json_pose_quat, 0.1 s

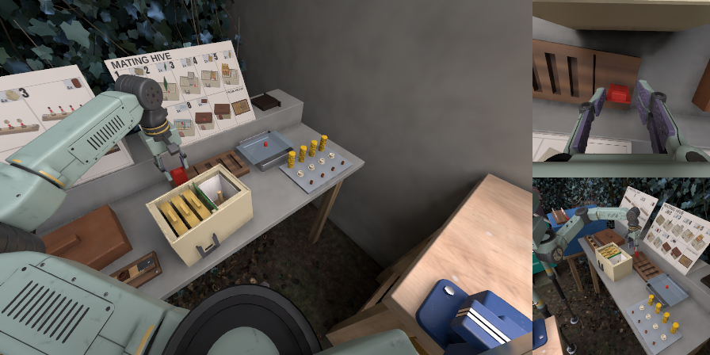R 741 143 119, 5 2 -100, -48 88 -1, 50. Base. Camera 233 -21 549, 66 -18 -73, -26 -96 0
{"arm": {"position": [0.741, 0.143, 0.119], "rotation": [0.027, -0.250, 0.968, 0.003], "gripper": 0.050}, "base": [0.000, 0.000, 0.000]}

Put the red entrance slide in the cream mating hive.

{"arm": {"position": [0.742, 0.144, 0.103], "rotation": [0.031, -0.251, 0.967, 0.003]}}
